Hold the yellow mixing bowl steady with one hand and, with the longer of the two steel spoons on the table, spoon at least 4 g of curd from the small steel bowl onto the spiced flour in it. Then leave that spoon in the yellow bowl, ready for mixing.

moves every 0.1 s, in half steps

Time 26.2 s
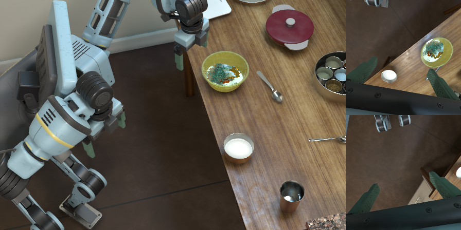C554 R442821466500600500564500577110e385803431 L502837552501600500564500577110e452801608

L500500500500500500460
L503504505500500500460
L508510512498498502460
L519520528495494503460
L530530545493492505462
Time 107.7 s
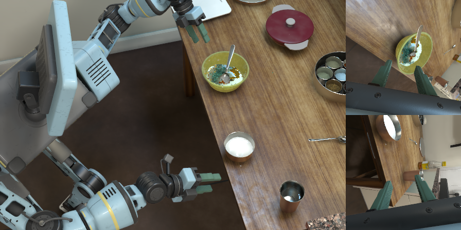C554 R517880463584545528543411515050e401856416 L513876605543582462561443446050e432882641

hold
hold
hold
hold
hold
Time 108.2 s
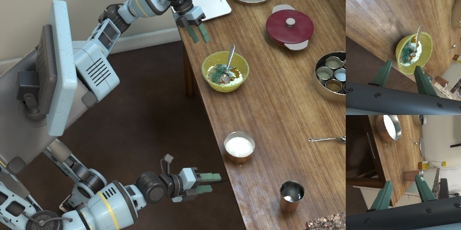C554 R517880463584545528543411515050e401856416 L513876605543582462561443446050e432882641

hold
hold
hold
hold
hold
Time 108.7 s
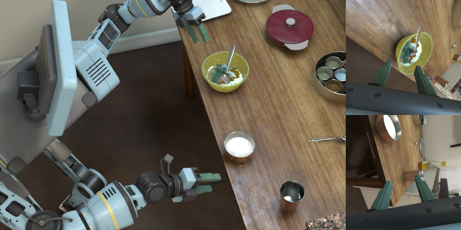C554 R517880463584545528543411515050e401856416 L513876605543582462561443446050e432882641

hold
hold
hold
hold
hold
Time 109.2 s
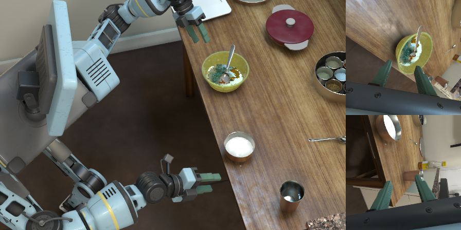C554 R517880463584545528543411515050e401856416 L513876605543582462561443446050e432882641

done
